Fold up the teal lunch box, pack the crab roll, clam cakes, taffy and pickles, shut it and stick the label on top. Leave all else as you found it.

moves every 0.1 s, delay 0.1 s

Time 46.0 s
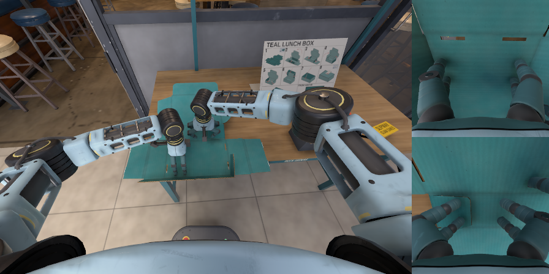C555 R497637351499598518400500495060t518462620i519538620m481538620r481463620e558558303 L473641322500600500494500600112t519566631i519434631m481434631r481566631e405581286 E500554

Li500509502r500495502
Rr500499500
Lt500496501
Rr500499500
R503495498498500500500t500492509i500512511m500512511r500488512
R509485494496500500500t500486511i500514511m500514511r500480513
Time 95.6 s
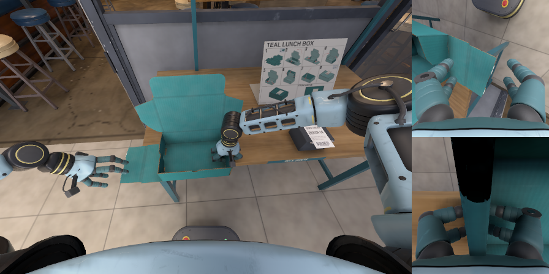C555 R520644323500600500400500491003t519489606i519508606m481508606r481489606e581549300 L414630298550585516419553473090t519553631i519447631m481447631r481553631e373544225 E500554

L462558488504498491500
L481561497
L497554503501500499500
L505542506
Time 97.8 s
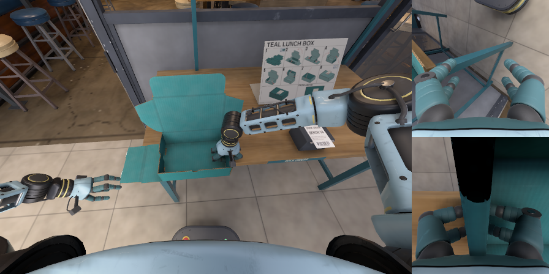C555 R520644323500600500400500491003t519489606i519508606m481508606r481489606e581549300 L402659295561577522428564474077t519546630i519453630m481453630r481549631e372556237 E500554

L532490503t500495499i500505501m500505501r500495501
L524479503500499500500t500491499i500512501m500512501r500490501
L515467503500500501500t500500499i500501499m500501499r500498498
L511457503499501502500r500500498
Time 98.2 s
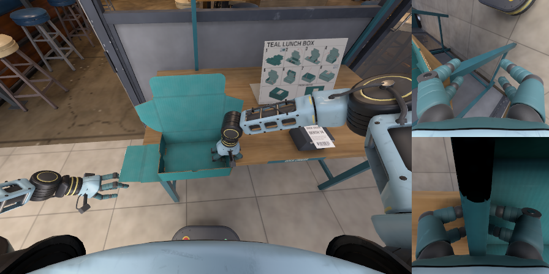C555 R520644323500600500400500491003t519489606i519508606m481508606r481489606e581549300 L411654296560577522428564474062t519539629i519461631m481462631r481541631e372554236 E500554

L512453505499502503500m500494497
L515452507498504504500m500495498
L519453510498507505500m500496498
L523455515498509507500m500496499
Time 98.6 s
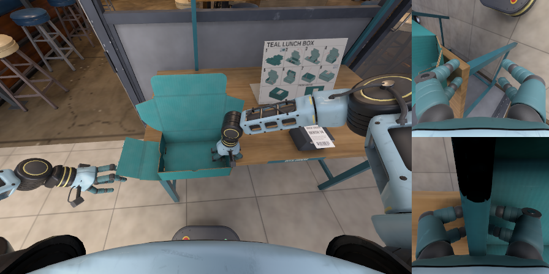C555 R520644323499600500400499491003t519489606i519508606m481508606r481489606e581549300 L415638298558579519425561475069t519543629i519458630m481457629r481543630e372548229 E500554

L526458520498511508500
L530462526498512509500m500498500
R501509499 L533466531497512509500m500499501
L537472534498511509500i500498499m500502501
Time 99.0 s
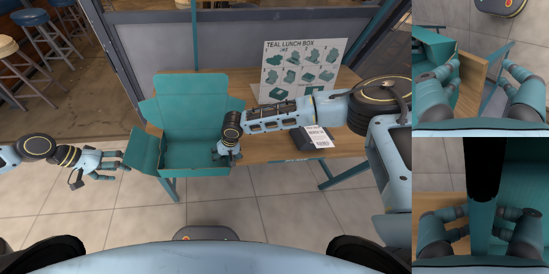C555 R520644323499600500400499492003t519490606i519509606m481508605r481489606e581549300 L423624304552585511417553484069t519543629i519458629m481455628r481543629e372547231 E500554

L540477533498509508500
L542482528499506507500e506517548
L542487522500503506500
L541493514i500498500
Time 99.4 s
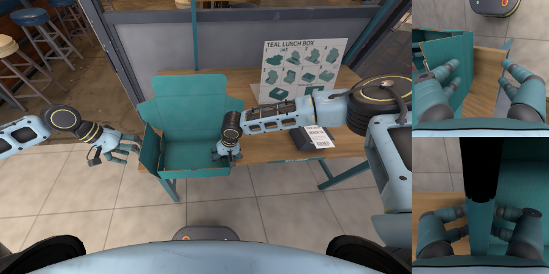C555 R520644323500600500400500492003t519490606i519509606m481508606r481489606e581549300 L436617314544590503411544492069t519543629i519458629m481457629r481543629e373555246 E500554

L540498508
L535504505
L530508503i500498501
L520507502
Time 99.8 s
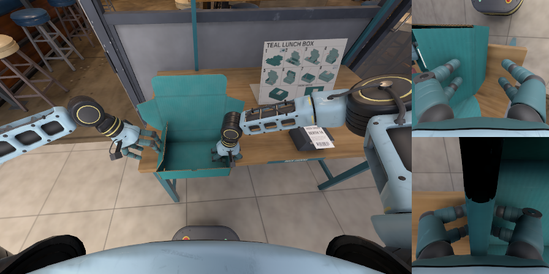C555 R520645323500600500400500492003t519490606i519509606m481508606r481489606e581549300 L449617317542591504410542493068t519543629i519459629m481458629r481543629e376559257 E500554

Li500495501
hold
Li500494500
Li500494500
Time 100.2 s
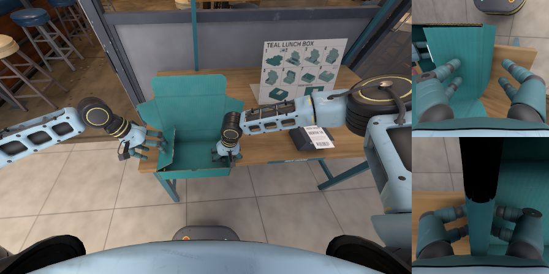C555 R520645323500600500400500492003t519490606i519509606m481508606r481489606e580549300 L452618318542591504410542492068t519543629i519459629m481457629r481543629e377560261 E500554

Li500494500
L504504502500500502500t500495491i500503491m500505491r500495491
L508509507499502505500
L512515509499503509500t500495491i500505491m500505491r500495491
L515522507499502514500t500494493i500506493m500506493r500495493
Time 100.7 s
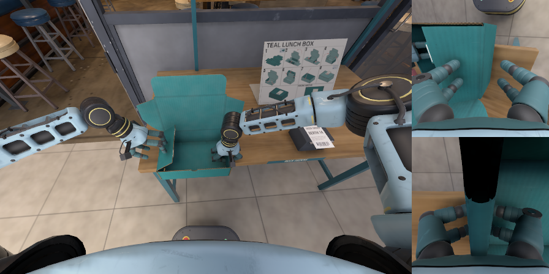C555 R520645323500600500400500492003t519490606i519509606m481508606r481489606e580549300 L453619319541591503409541493063t519539623i519460624m481461624r481539624e378561263 E500554

L517525504499501518500t500493494i500507494m500507494r500494494
L516526502500500519500t499493494i500508494m500508494r500493494e524508534
L512525501500499518500t499494496i500507495m500507495r500494495
L508524500500499515500t500496497i500505496m500505496r500495496
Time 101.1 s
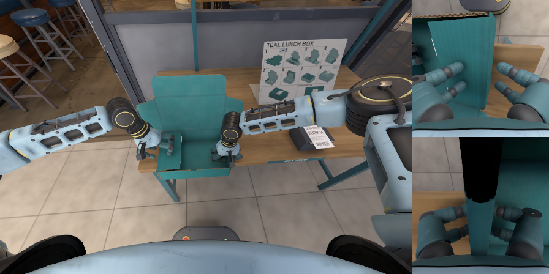C555 R520645323500600500400500492003t519490606i519509606m481508606r481489606e580549300 L458627320524597501403524495047t519531614i519468616m481469615r481532616e385565273 E500554

L504521500499500512500t500497497i500504497m500503497r500496496
L501519500499500508500t500498497i500499500m500499500
L498515500500500505500t500499500i500501500m500501500r500499500
L498511499t500498500i500505499m500505499r500496500
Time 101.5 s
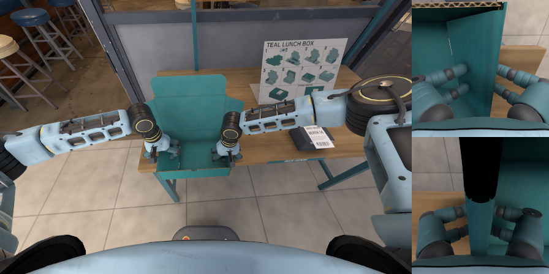C555 R520644323500600500400500492003t519490606i519509606m481508606r481489606e580549300 L459634321509600501401509494037t518526610i519473611m481473611r481527611e391567280 E500554

L498508499500500501500i500506498m500505498
L498505500i500504499r500496499
L498504500500500499500
L498502500500500497500t500499500
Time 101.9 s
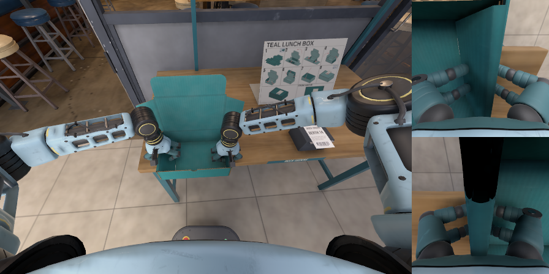C555 R520644323500600500400500492003t519490606i519509606m481508606r481489606e580549300 L459637320507600501400507494032t518525611i519476610m481477610r481525612e391568280 E500554

L497501500500500494500t500498499i500503499m500502499r500498499
L497500499500500491500
L497500499500500489500t500494497i500507496m500507497r500494496
L496500499500500488500t500495497m500508497r500495496
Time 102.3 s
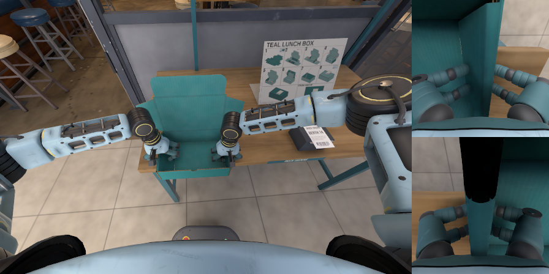C555 R520644323500600500400500492003t519490606i519509606m481508606r481489606e580549300 L458637320512599501401512494030t518523610i519477610m481477609r481523611e389568278 E500554

L496500500501500488500t500496498i500507496r500495496
L496499500501500488500t500496498i500506497m500507497r500496497
L496499500501500488500i500506497m500507497r500496498
L497499500501500488500t500496499i500507497m500507496r500495498
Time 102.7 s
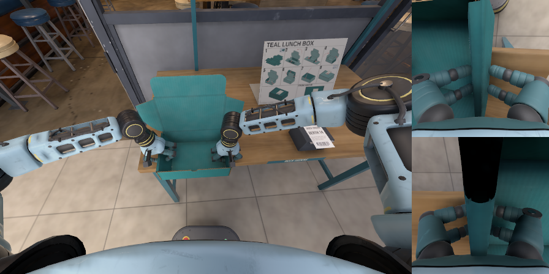C555 R520644323500600500400500491003t519490606i519509606m481508606r481489606e580549300 L457637320525597501403525494021t518518607i519481608m481482608r481518607e385568273 E500554

L498499501501500488500i500507497m500507496r500495498
L498498501501500490500t500496499i500507497m500508496
L498498501501500493500i500508496m500509495r500495498
Li500509494m500509494
